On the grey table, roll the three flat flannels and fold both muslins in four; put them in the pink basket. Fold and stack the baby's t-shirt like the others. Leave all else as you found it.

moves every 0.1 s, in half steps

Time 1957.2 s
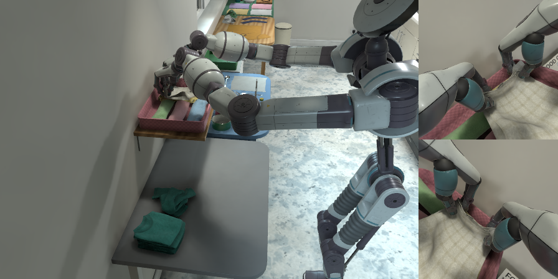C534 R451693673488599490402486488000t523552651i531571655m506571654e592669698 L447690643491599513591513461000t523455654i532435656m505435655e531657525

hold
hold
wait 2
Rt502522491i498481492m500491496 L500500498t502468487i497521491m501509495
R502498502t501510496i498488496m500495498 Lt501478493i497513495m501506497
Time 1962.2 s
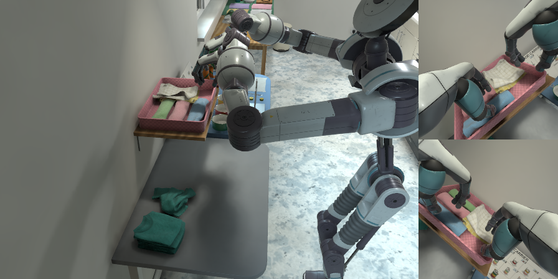C534 R505667658491599495401491492040t521528653i530588655m505588654e627657720 L500668620494599508593509465039t521472653i530412655m506412654e529653496

R556506464499500492500 L555506448496498494500
R556508464500500494500 L553506448496500494500
R549510461500500494500 L548510447496500494500
R543516459500500494500t501498500i500502500m500502500 L544514447498500494500t500503501i500498500m500498500
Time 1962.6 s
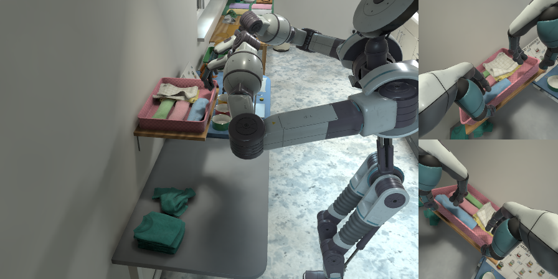C534 R516669651495600495400494493040t521528653i530588655m505588654e631656721 L511670610497600506594505465039t521472653i530412655m506412654e530655488

R535522455500502496500t501495500i500505500m500505500e502498500 L534522442498498496500t500506501i500495500m500495500
R527528452 L526526440
R521530450t500497500 L520532438
R517536449 L516536437500498498500
